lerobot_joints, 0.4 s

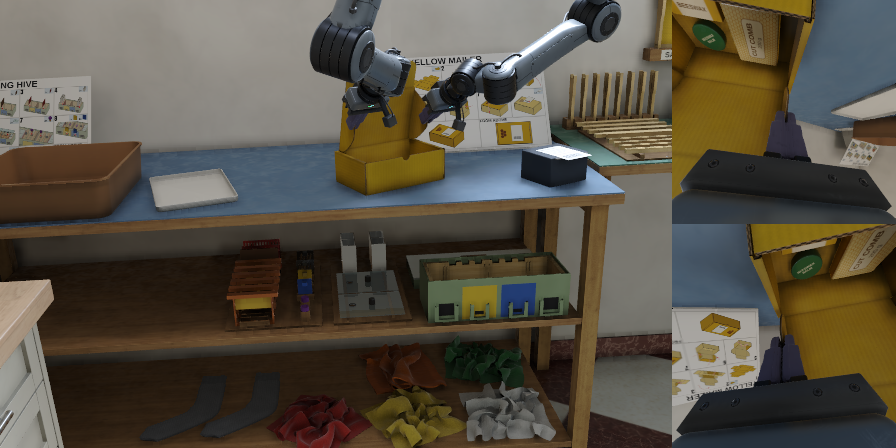R joints 16 24 -88 92 65 -48 33, 419 -84 1015, 82 -4 -58, 4 100 0, 6. L joints -3 30 -53 105 33 -45 26, 432 135 1032, 73 -6 -68, 9 100 1, 2. Torso joints 722. Base. Camera -1012 1045 1392, 81 -47 -34, -52 -85 -5
{"right_j1.pos": 16.2, "right_j2.pos": 23.9, "right_j3.pos": -88.3, "right_j4.pos": 91.6, "right_j5.pos": 65.2, "right_j6.pos": -47.6, "right_j7.pos": 33.1, "right_grip.pos": 7, "left_j1.pos": -2.8, "left_j2.pos": 30.2, "left_j3.pos": -53.1, "left_j4.pos": 105.3, "left_j5.pos": 32.8, "left_j6.pos": -45.1, "left_j7.pos": 25.5, "left_grip.pos": 2, "t1.pos": 722.1, "forward.pos": 0.0, "left.pos": 0.0, "turn_left.pos": 0.0}

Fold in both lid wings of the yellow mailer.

{"right_j1.pos": 10.8, "right_j2.pos": 14.5, "right_j3.pos": -87.1, "right_j4.pos": 78.0, "right_j5.pos": 76.1, "right_j6.pos": -35.9, "right_j7.pos": 33.6, "right_grip.pos": 0, "left_j1.pos": -4.8, "left_j2.pos": 25.5, "left_j3.pos": -58.5, "left_j4.pos": 98.3, "left_j5.pos": 47.7, "left_j6.pos": -32.0, "left_j7.pos": 24.6, "left_grip.pos": 0, "t1.pos": 722.1, "forward.pos": -0.1, "left.pos": 0.0, "turn_left.pos": 0.0}
